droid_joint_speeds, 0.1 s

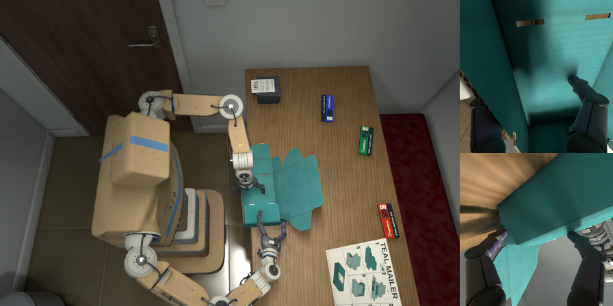R joints 72 37 -109 73 2 37 5, 484 -88 75, 15 93 -34, -82 31 48, 104, tips 0 -59 146, 0 62 145. L joints 94 3 -116 90 -56 -4 -2, 393 48 9, 12 -14 -98, 99 2 12, 104, tips 0 62 146, 0 -59 147. Torso joints 463. Base. Camera 337 -391 1501, -2 39 -92, 100 -1 -3

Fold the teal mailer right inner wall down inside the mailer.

[0.03, 0.11, -0.02, 0.21, 0.00, -0.23, -0.04, 0.24, 0.000, 0.000, 0.000, 0.000, -0.023, 0.008, 0.00, 0.00, 0.00, 0.00, 0.00, 0.00, 0.00, 0.20, 0.000, 0.000, 0.000, 0.000, 0.000, 0.000, 0.000, 0.000, 0.000, 0.00]
